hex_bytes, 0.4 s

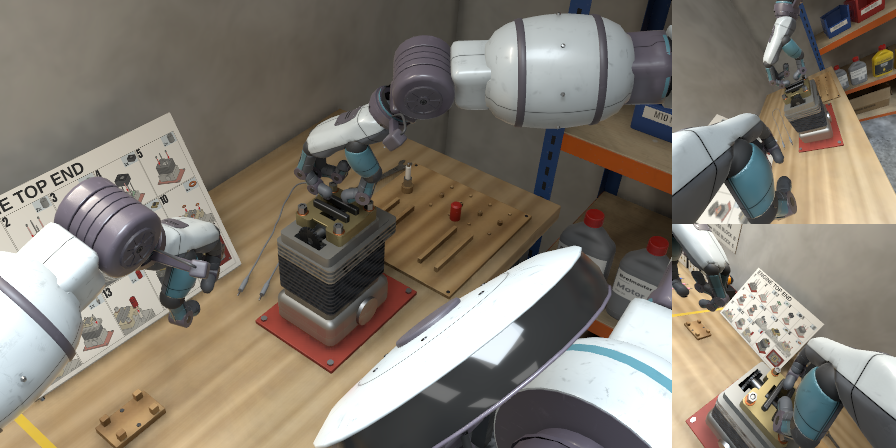R -7 725 919, 0 100 0, -91 0 41, 4, tips 24 41 133, 27 76 135, 9 54 92. L -194 739 717, -1 100 0, -27 0 -96, 12, tips 24 -35 134, 26 -81 136, 9 -54 93. Base. Camera 1786, -1 65 76, 100 1 0

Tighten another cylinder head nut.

68C8CE7F78047FD483F84800800800800800800800800800800800800800800800E63800800800800800800800800800800800800
